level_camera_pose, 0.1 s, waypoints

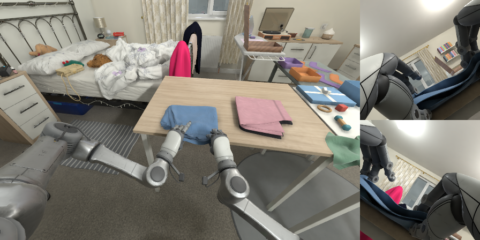R 136 470 433, -9 50 86, -5 -87 49, 5, tips 16 36 135, 26 55 136, 6 58 136, -11 58 131. L 23 470 452, 36 49 79, -20 87 -45, 39, tips 15 -28 134, 25 -108 136, 6 -58 136, -11 -58 132. Base. Camera 1255, 0 65 76, 100 0 0
R534618358491550586495413549005t500500500i500500500m500500500r500500500 L506618363536549579480587455039t500500500i500500500m500500500r500500500 B500500500

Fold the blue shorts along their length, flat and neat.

R534618358492550586495414550000t501506500i499496498m500495500r500494500 L506618363535552578479586453032t501496500i500495498m500507500r500506500
